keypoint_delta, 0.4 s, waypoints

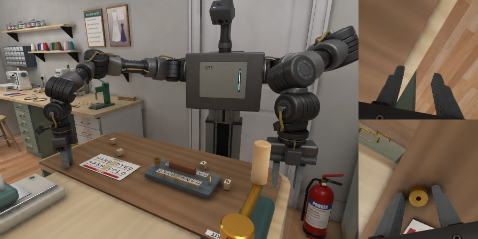R -440 409 768, 0 100 1, -21 -1 98, 40. L 276 345 507, 0 100 0, 96 0 -27, 40. Base. Camera 433, -1 30 95, 100 2 0

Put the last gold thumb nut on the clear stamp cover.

R500500500494499521505499479 L500500500 B500500500
